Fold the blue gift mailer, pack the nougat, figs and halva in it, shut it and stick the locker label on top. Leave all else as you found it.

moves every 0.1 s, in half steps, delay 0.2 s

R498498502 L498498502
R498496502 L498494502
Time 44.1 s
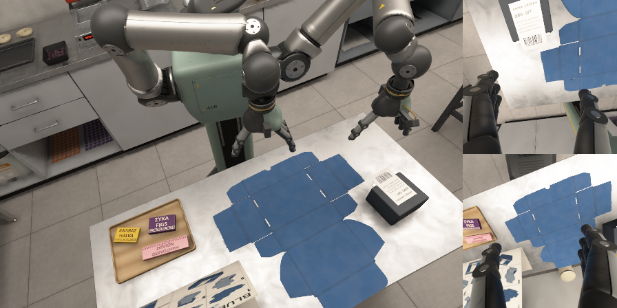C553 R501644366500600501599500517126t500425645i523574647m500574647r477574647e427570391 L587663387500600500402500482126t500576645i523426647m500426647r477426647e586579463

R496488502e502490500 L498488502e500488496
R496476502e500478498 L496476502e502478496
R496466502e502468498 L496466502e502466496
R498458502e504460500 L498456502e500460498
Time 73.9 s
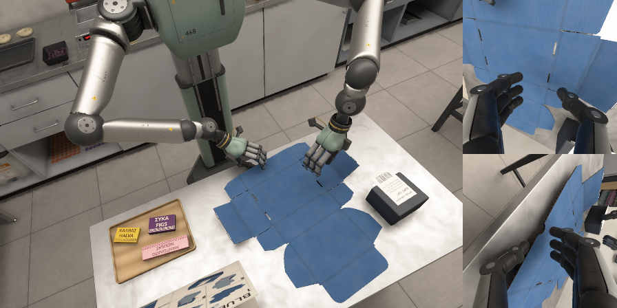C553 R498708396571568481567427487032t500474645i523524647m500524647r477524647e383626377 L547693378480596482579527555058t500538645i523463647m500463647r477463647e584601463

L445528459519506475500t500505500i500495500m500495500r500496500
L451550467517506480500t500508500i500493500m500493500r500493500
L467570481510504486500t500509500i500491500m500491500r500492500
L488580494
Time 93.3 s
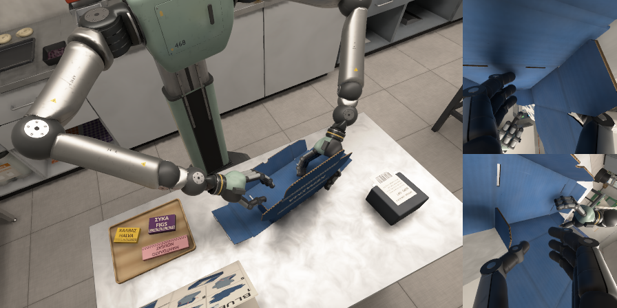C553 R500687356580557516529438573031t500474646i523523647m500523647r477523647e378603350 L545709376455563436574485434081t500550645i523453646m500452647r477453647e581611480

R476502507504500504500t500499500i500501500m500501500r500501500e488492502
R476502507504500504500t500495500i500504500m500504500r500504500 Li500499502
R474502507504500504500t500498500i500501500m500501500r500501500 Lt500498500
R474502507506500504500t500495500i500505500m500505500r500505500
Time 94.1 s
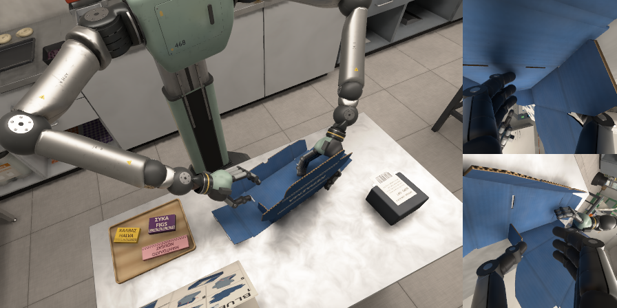C553 R489688359577560521533435568043t500469645i523530647m500530647r477530647e370600352 L545709377455563436574486434080t500550645i523453646m500452647r477453647e581611480

R476500507504500504500t500499500i500501500m500501500r500501500
R476500507506500504500t500495500i500504500m500504500r500504500
R474502507506500506500t500498500i500501500m500501500r500501500 Lt500498500
R474502507504500506500t500495500i500505500m500504500r500504500
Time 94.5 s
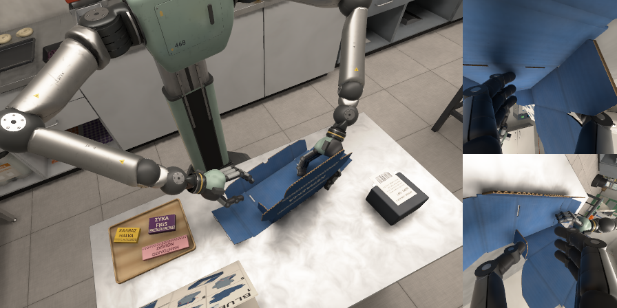C553 R484688360575562522535434566049t500466645i523533647m500533647r477533647e367600353 L545709377455563436574486434079t500549645i523453647m500452647r477453647e581611480

R476502507504500504500t500499500i500502500m500501500r500501500
R474502507506500504500t500496500i500505500m500505500r500505500
R478502507t500493500i500507500m500507500r500507500
R488502502502500502500t500490500i500510500m500510500r500510500 Li500499501
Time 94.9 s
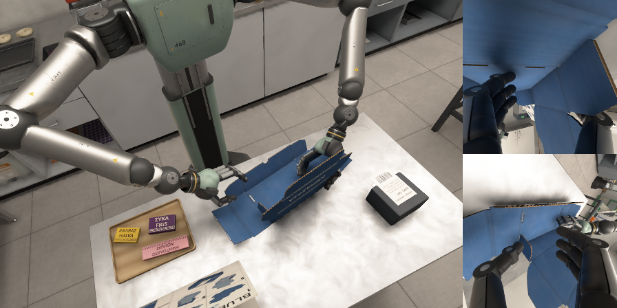C553 R478689361573564524538433564054t500463645i523536647m500535647r477535647e363599354 L545709377455563437574486434079t500549645i523453647m500452647r477453647e581611480

Rt500489500i500510500m500510500r500510500
R500500500
hold
hold
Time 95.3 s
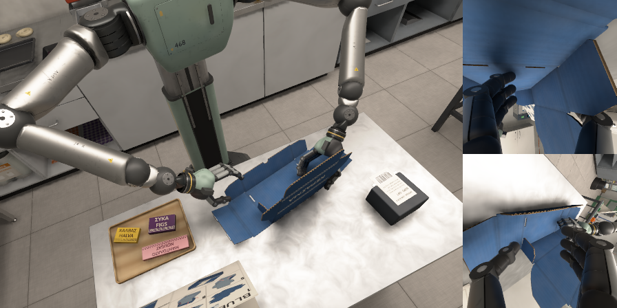C553 R475689362572564526539432562070t500455645i523544647m500544647r477544647e361598355 L545709377455563437574486434079t500549645i523453647m500452647r477453647e581611480

R475522529500496500500e482520510 L494520506t500500499m500501500
R453544557500492500500e470534519 Lt500499500i500500501
R468548569500492500500e484534512 L492520508t500494500i500503500m500503500r500502500
R500540564500494500500e512528498 Lt500488500i500505500m500506500r500505500
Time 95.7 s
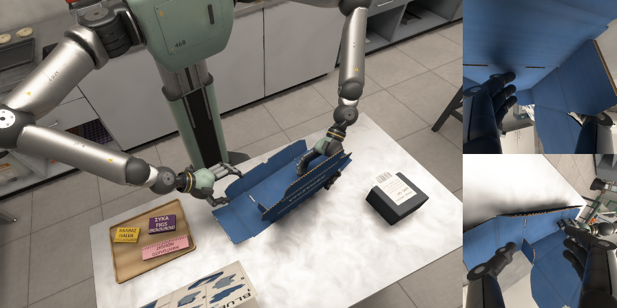C553 R473691364572565527538432563078t500451645i523548647m500547647r477547647e359600356 L545709377455563436574486434079t500549645i523453647m500452647r477453647e581611480

R535516525500496500500e538514483 Lt500485499i500506500m500507500r500507499
R556494483 Lt500489500i500503501m500504500r500505500
R567484462 Lt500491500i500507501m500505500r500505500
R573480462 Lt500494500m500504500r500504500
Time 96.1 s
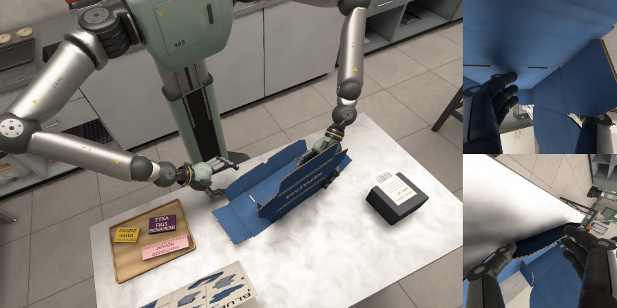C553 R472699376570564530535432564079t500451645i523548647m500547647r477547647e361606356 L544709377455563436574486434069t500544645i523456645m500457647r477457647e581611480

R576486486 Lt500497500i500506501m500503500r500502500
R578494514 Lt500499500m500501500
R567504542e564514486 Li500505501m500499500r500499500
R550510561 Lt500501500
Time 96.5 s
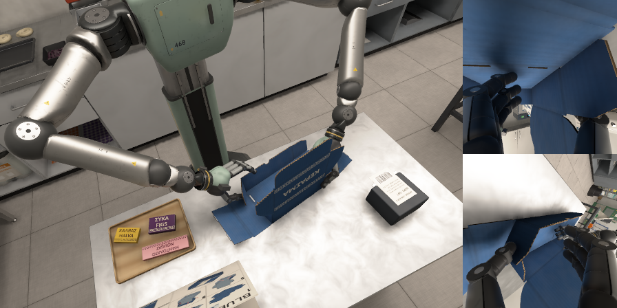C553 R487696370570564530535432564079t500450645i523548647m500547647r477547647e373606352 L544709377455563436574486434061t500540645i523456645m500462647r477462647e581611480

R528518567t500501500 Li500504501r500498500
R510520562 Lm500499500
R499514536 Lm500499500
R496502506498500498500 Lt500499500
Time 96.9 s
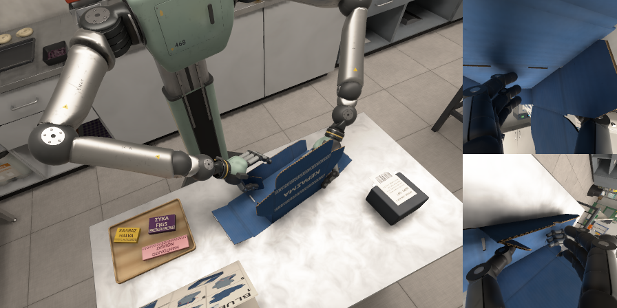C553 R498698381570565530535432564079t500450645i523548647m500547647r477547647e384610350 L544709377455563436574486434064t500542645i523456645m500461647r477461647e581611480

R489486468492496496500 L500516502m500499500
R476472439486494494500
R456472431482490492500e452464503
R436480444478488493500e442468510
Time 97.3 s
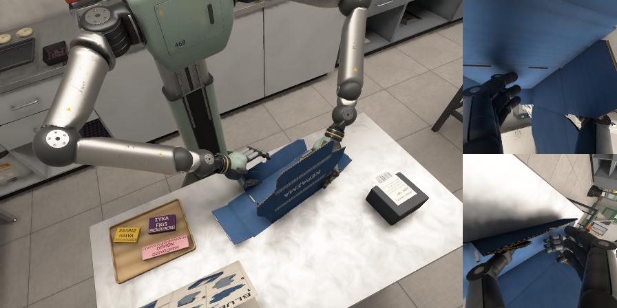C553 R498698383571564529533433567078t500451645i523548647m500547647r477547647e383611350 L544709377455563436574486434065t500543645i523456645m500460647r477460647e581611480

R427488452476488493500e434474516
R421496456478486495500e434478520
R419502458478486497500e439478522
R421506460480486499500e437492528
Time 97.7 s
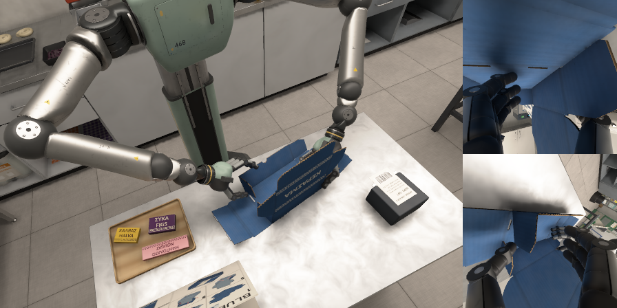C553 R486694370572565524524443579078t500451645i523548647m500547647r477547647e370604352 L544709377455563436574486434066t500543645i523456645m500460647r477460647e581611480

R421508462480488499500e439504532
R419510460480488499500
R419508460480488499500 Lm500499500
R427506464482488500500
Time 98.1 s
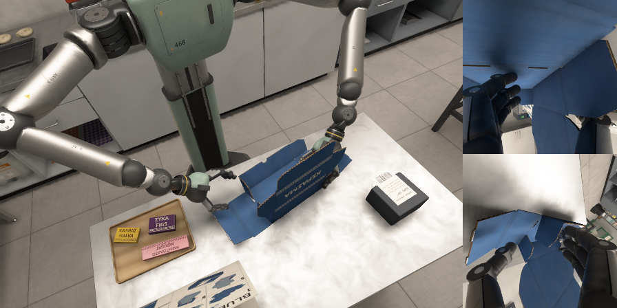C553 R468695360572567521515456589078t500451645i523548647m500547647r477547647e356602358 L544709377455563436574486434066t500543645i523456645m500460647r477460647e581611480

R455504479490492500500
R484502492
hold
hold
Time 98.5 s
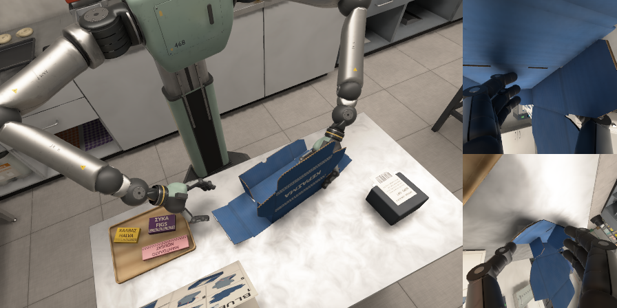C553 R454696353571568518507468594078t500451645i523548647m500547647r477547647e346600364 L544709377455563436574486434067t500544645i523456645m500460647r477460647e581611480

hold
hold
R502498502
hold
R502498502
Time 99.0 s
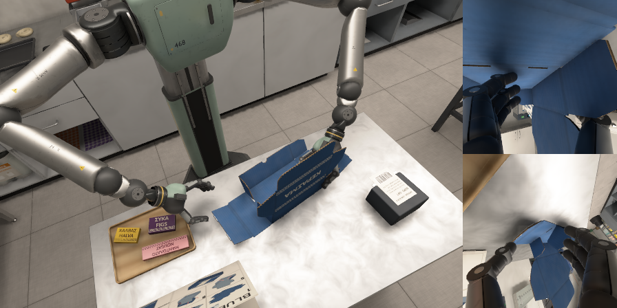C553 R453697352571568518507468594078t500451645i523548647m500547647r477547647e346600364 L544709377455563436574486434067t500544645i523456645m500459647r477460647e581611480

hold
hold
hold
R502542502494496500500
R508580508490492498500
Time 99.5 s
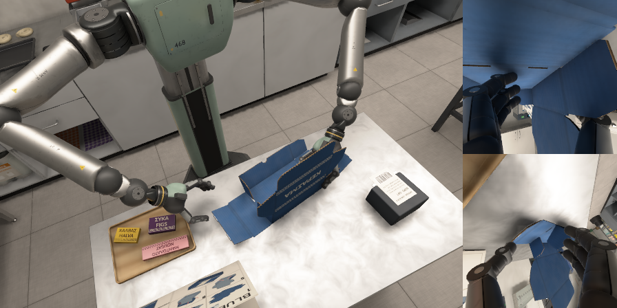C553 R454696353571568518507468594078t500451645i523548647m500547647r477547647e346600364 L544709377455563436574486434067t500544645i523456645m500459647r477460647e581611480

R535570529490492498500
R561536546488490498500
R565514548490482494500
R553508541492474492500
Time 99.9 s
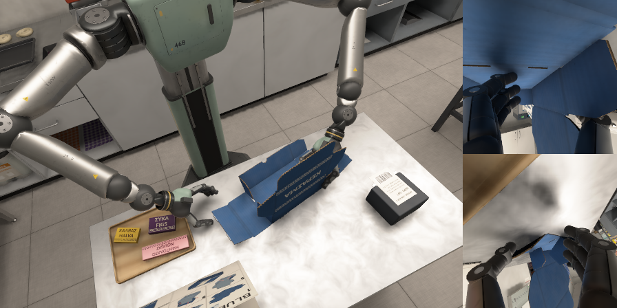C553 R457708355571569518502472596079t500451645i523548647m500547647r477547647e352606360 L544709377455563436574486434067t500544645i523456645m500459647r477460647e581611480

R535506529496468490500
R523502521498468488500
R514498516492474494500
R514494516482482502500
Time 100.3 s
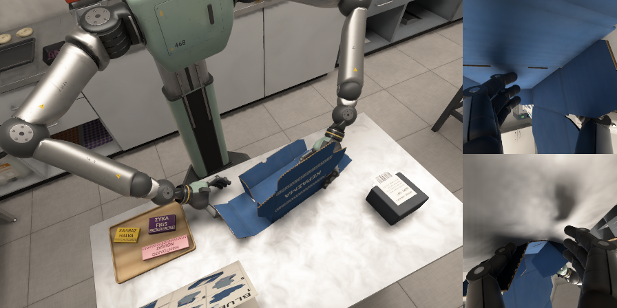C553 R468710364571566526484479596079t500451645i523548647m500547647r477547647e362610356 L544709377455563436574486434067t500544645i523456645m500459647r477460647e581611480

R514488518474492509500 L500516504
R514486516468500513500
R512484516466504515500
R514484514466504515500
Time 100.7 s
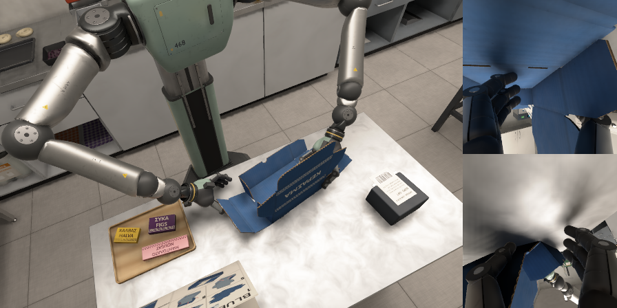C553 R471710367567569527472490595079t500450645i523548647m500547647r477547647e366608354 L544709377455563437574486434067t500544645i523456645m500459647r477460647e581611480

R518484512464502513500
R524484507464500509500t500502500
R530484497468490503500
R534484483476478499500
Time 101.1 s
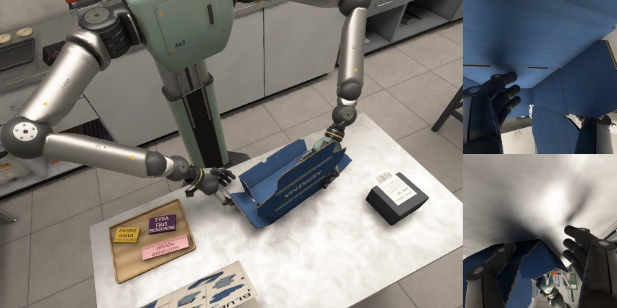C553 R474707369560580507474511596080t500450645i523548647m500547647r477547647e369606353 L544709377455563436574486434067t500544645i523456645m500459647r477460647e581611480

R537484471484470500500
R537484467488466504500e552472485
R531482475484470504500t500499500
R524480483478476499500
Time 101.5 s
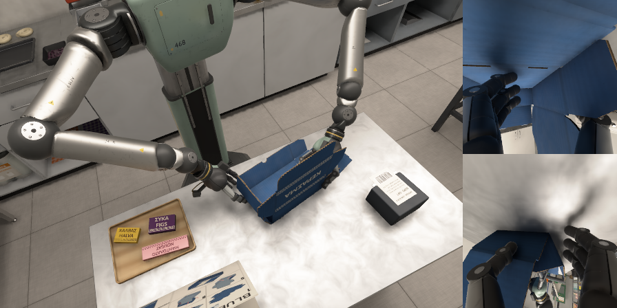C553 R480704366559581500461528588077t500452645i523548647m500547647r477547647e375604351 L544709377455563436574486434067t500544645i523456645m500459647r477460647e581611480

R516480494474482493500t500498500
R510482498472486489500r500497500
R504488500482492492500t500498500
hold
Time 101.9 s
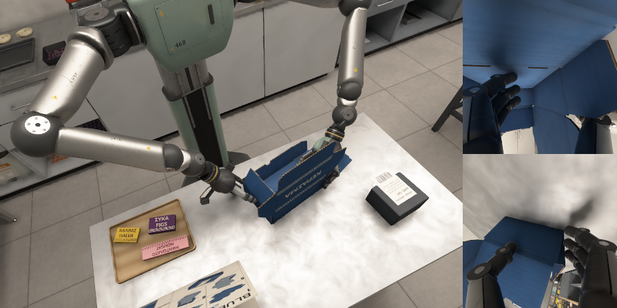C553 R486701362560580499446541574077t500452645i523548647m500547647r477550647e380600349 L544709377455563436574486434067t500544645i523456645m500459647r477460647e581611480

Rr500496499
Rt500499500r500495499
hold
Rr500495500
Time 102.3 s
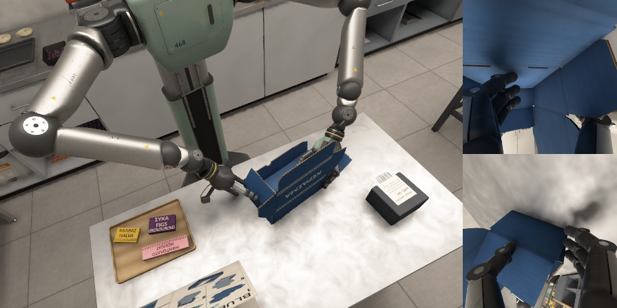C553 R486699362563578495445548568079t500451645i523548647m500547647r477550647e379601349 L544709377455563436574486434067t500544645i523456645m500459647r477460647e581611480

hold
R504496502492492498500e496510502
R508490504480482499500e494512502
R510488506474476499500r500495501e498506500
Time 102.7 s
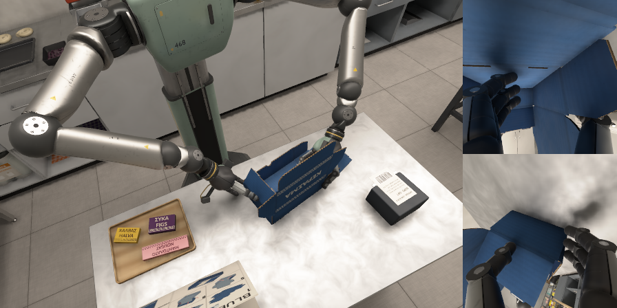C553 R486699362563578495445548568079t500451645i523548647m500547647r477548646e379601349 L544709377455563436574486434067t500544645i523456645m500459647r477460647e581611480

R512486508474474501500
R514492508478474509500
R516496506480476519500
R518500506483478526500
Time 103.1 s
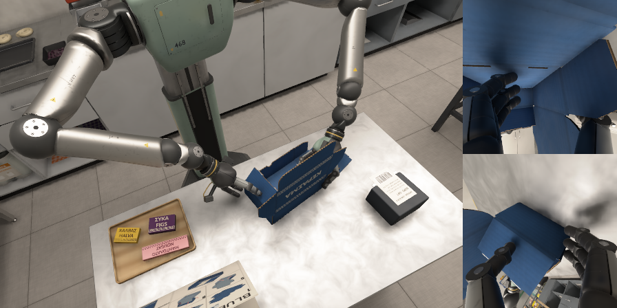C553 R488697363565576492437559550079t500450645i523548647m500547647r477548647e379602350 L544709377455563436574486434067t500544645i523456645m500459647r477460647e581611480

R516502506485482530500t500501500 Lt500498500
R514504506485490534500 L498516506i500503501r500499500
R512508506485498534500 L496518506t500499500m500499500
R512508504483502534500 L496518506t500499500i500502501r500498500
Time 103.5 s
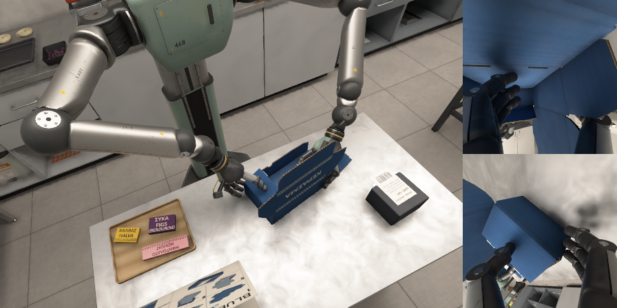C553 R491697365553584491421553531080t500450645i523548647m500547647r477547647e392596347 L544709377455563436574486434067t500544645i523456645m500459647r477460647e581611480

R512510502483502536500r500497500e629472521 Lt500499500i500501502
R512512500489502536500e621484525 Li500501502m500499500
R510516498497504534500e597496527
R506520494511508528500t500500501r500498500
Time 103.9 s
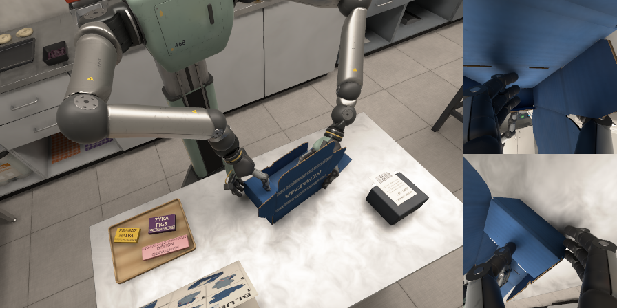C553 R493699366530593481410535525079t500451645i523548647m500547647r477546647e416590349 L544710377455563436574486434069t500545645i523457645m500459647r477459647e581611480

R502522490523510523500t500501501 Lt500497501i500501503
R496522490524508515500r500499500
R494522492518504508500t500507500i500497500m500497500r500496500 Lt500496501
R492520496514500502500t500515499i500493500m500493500r500492500
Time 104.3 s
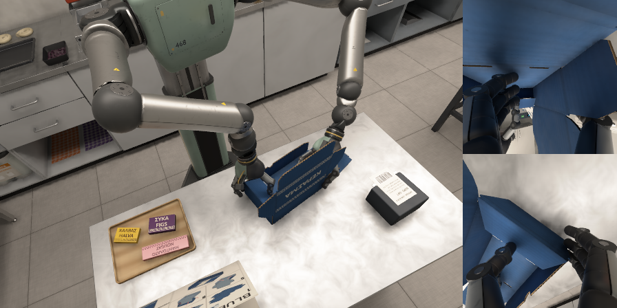C553 R494702365510599486405513530079t500451645i523548647m500547647r477547647e429591353 L544709377455562436574486434070t500546645i523458645m500458647r477458647e581611480

R492516500510498498500t500524497i500488499m500488499r500487499 Lt500496500
R490512500506498498500t500524496i500489499m500489499r500487499 Lt500496500
R490512500506496498500t500523495i500487498m500487498r500482498
R492510500502494500500t500516497i500488499m500487499r500483499 Lt500496500
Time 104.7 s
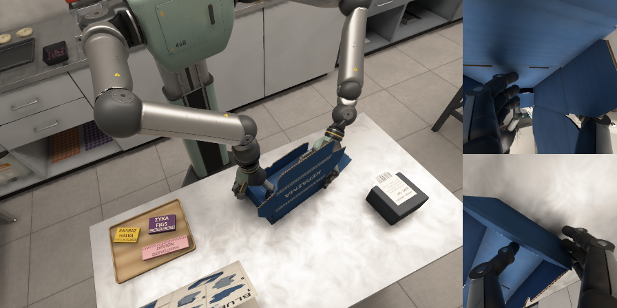C553 R494706365508600497405508531064t500459645i523542647m500542647r477544646e427594353 L544709377455562436574486434069t500545645i523458646m500458647r477458647e581611480

R494508500498494502500t500506499i500492499m500491499r500487499 Li500501502
R494508500496492504500t500501500i500501500m500498500r500497500 Lt500495499
R494508500492492508500i500504501m500501500r500501500
R494508500490492508500t500500501i500505501m500502500r500502500
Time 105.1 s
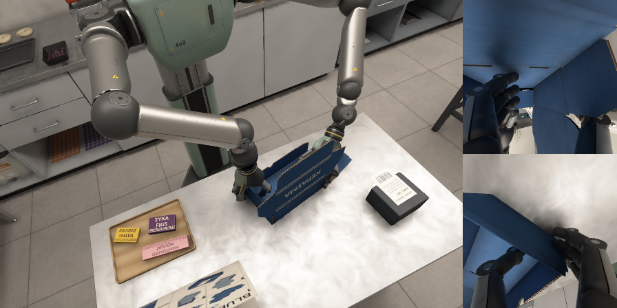C553 R492707366508600499404507527041t500473643i523528645m500532646r477535646e426595352 L544709377455563436574486434069t500545645i523458647m500458647r477458647e581611480

R492506502490492508500t500496502i500501501m500501501r500501501
R490506502490490510500t500497502i500500501
R490504502492490510500t500504500i500497500m500497500r500496500
R492504502492492510500t500511497i500494499m500494499r500493499 Li500501501
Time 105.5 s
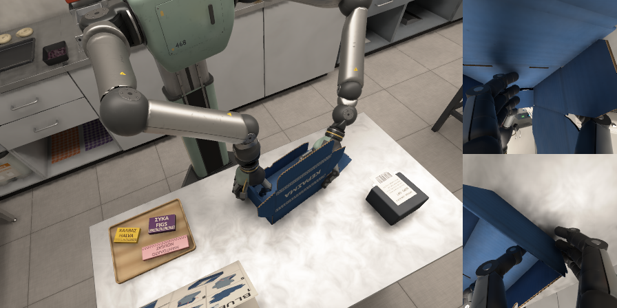C553 R492708367503600494402504520044t500471644i523532646m500533646r477536646e431594354 L544709377455563437574486434067t500543645i523458647m500458647r477458647e581611480

R492504502490492510500t500507499i500497500m500497500r500497500
R490504504490490508500t500505499i500499500m500499500 Lt500497500
R488502504490490508500
R488502504490490506500i500501500m500501500r500501500 L496518506
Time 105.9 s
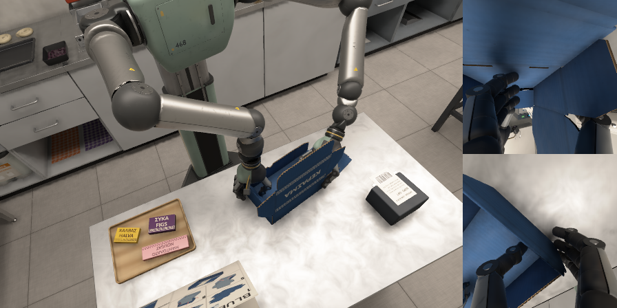C553 R492708367497599488401499513040t500471644i523528646m500530646r477532646e437593357 L544709377455563437574486434067t500543645i523457647m500458647r477458647e581611480

R490502502490490502500
R490502502490492500500
R490502502490492500500
R490502502490490500500 Li500502502
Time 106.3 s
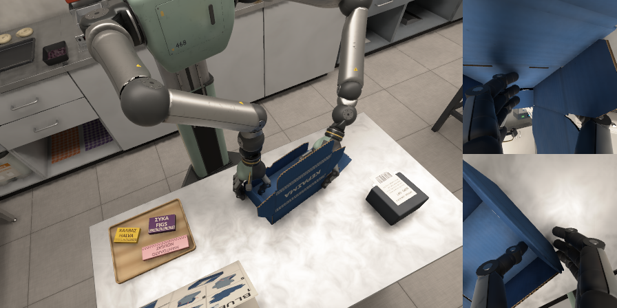C553 R491709368496598480400497505042t500471644i523529646m500530646r477533646e440592359 L544709377455563436574486434067t500543645i523458646m500458647r477458647e581611480

R490502502492490498500
R490502502490490498500 Lt500497501
R490502502490492498500t500505499i500499500m500499500r500498500
R490502502490492498500
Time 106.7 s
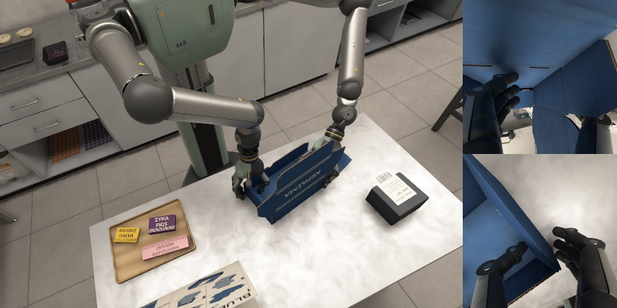C553 R490709369499596473400498498042t500471644i523529646m500531646r477533646e442592360 L544709377455563436574486434068t500544645i523458647m500458647r477458647e581611480

R490500502490492498500 Li500501501
R490500502490490498500t500506499i500499500m500499500 Lt500496500
R492502502490490498500
R492502500i500499500m500499500
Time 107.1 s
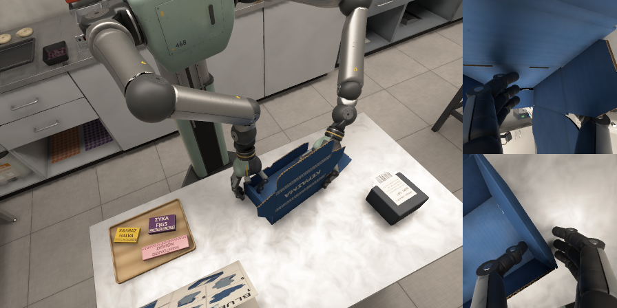C553 R489709369502594466400500492042t500471644i523528646m500530646r477532646e443592360 L544709377455562436574486434068t500544645i523458647m500458647r477458647e581611480

R492500500496498500500r500499500 Lt500496499
R492500498504500496500i500499500m500499500
R492500498510500486500e445512467
R490500496513500480500t500506499i500499500m500499500r500499500e421516460
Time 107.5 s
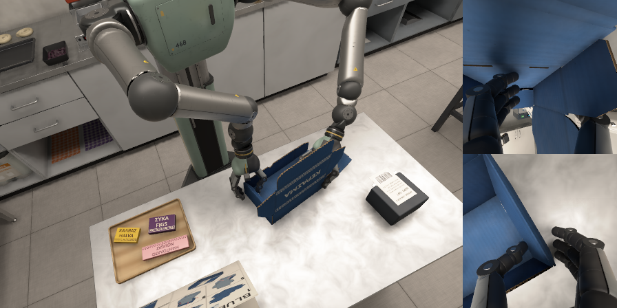C553 R489709369505592462401500487040t500471644i523528646m500529646r477532646e444592361 L544709377455562436574486434068t500544645i523458647m500458647r477458647e581611480

R488500496513500480500e423512464
R490498496510500486500
Rt500506499
R496498498
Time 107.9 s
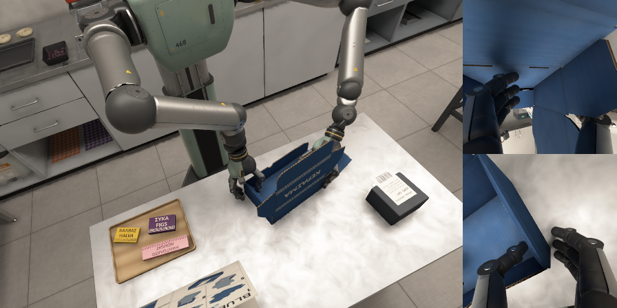C553 R489709369517594470402514487039t500472644i523527646m500528646r477531646e431594354 L544709377455563436574486434068t500544645i523458647m500458647r477458647e581611480

Lt500496500
Rt500506499i500499500m500499500r500499500
hold
Rt500506499
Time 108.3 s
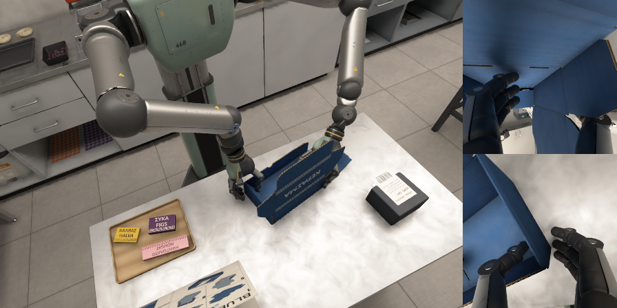C553 R489708369520594472402517487037t500473645i523526646m500528646r477530646e429594353 L544709377455562436574486434068t500544645i523458646m500458647r477458647e581611480

Ri500499500m500499500r500499500
hold
R494500498502502498500
R492500496506502494500
R492500496508500490500t500506499i500499500m500499500r500499500
R490498496506500490500t500507499 Li500501501
R492498496506500490500t500508498i500498500m500498500r500498500
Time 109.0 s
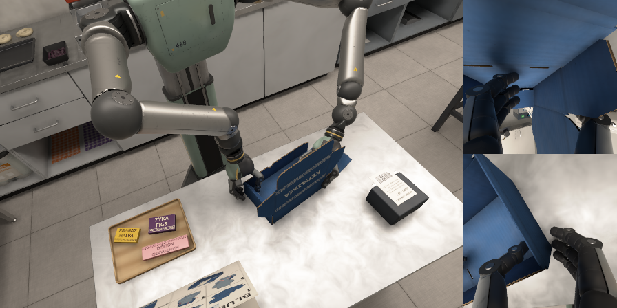C553 R489708369522594474403520488036t500473645i523525646m500527646r477529646e426594352 L544709377455562436574486434068t500544645i523458646m500458647r477458647e581611480

R492500496508502490500t500509498i500498500m500498500r500498500
R492500498506502492500t500510498i500497500m500497500r500497500
Rt500511497i500497499m500497499r500497499
Rt500512496i500497499m500497499r500497499
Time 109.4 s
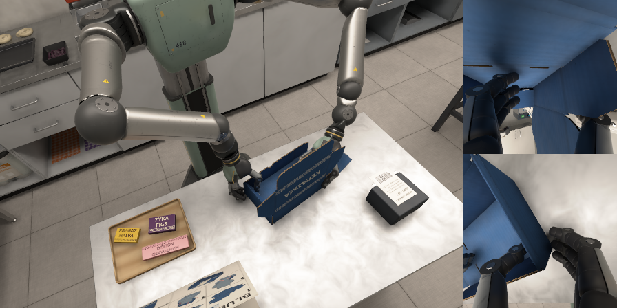C553 R489708369530593479405528489033t500474645i523524646m500525646r477528646e418595350 L544709377455562436574486434068t500544645i523458646m500458647r477458647e581611480

Rt500512496i500496499m500496499r500496499 Lt500496501
Rt500513496
Rt500513496i500497500m500497500r500497500
Rt500514496i500497500m500496500r500497500 Lt500496500
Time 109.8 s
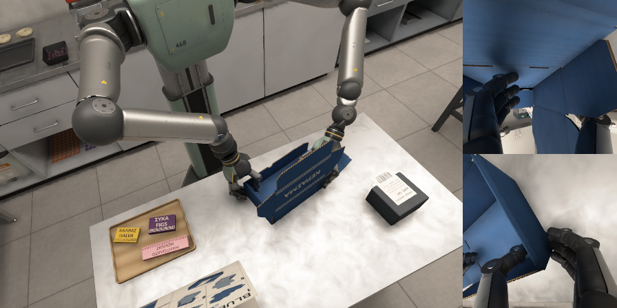C553 R489708369531593479405529489027t500477644i523520645m500522645r477524645e417595349 L544709377455562436574486434068t500544645i523458646m500458647r477458647e581611480

Rt500514495m500495499r500497499
Rt500515495i500497499m500494499r500496499 Li500502501
Rt500516494i500497499m500493498
Rt500517494i500496499r500497500
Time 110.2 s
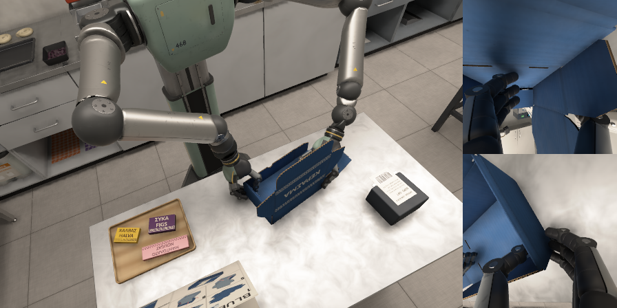C553 R489708369531593479405529489025t500479644i523517645m500521646r477521645e417595349 L544709377455562436574486434068t500543645i523457646m500458647r477458647e581611481

Rt500517494m500492498r500497500
Rt500518493i500497499m500491498r500496499
Rt500518493i500497500m500490498r500495499 Lt500497499i500503501
Rt500519492i500497499m500489497
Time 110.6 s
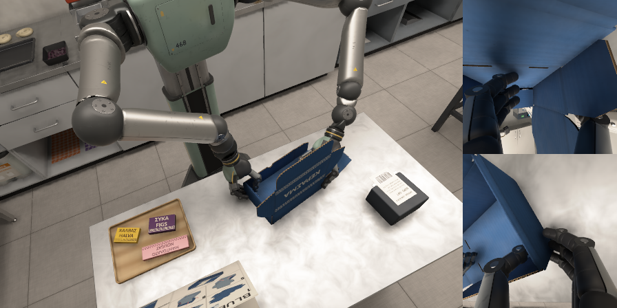C553 R489708369531593479405529489023t500481644i523513644m500521646r477519645e417595349 L544709377455562436574486434067t500543645i523457646m500458647r477458647e581611481

Rt500520492r500494499
Rt500521491i500497499m500488497r500493498 Li500503502
Rt500522491
Rt500522490i500497500m500487496r500492498
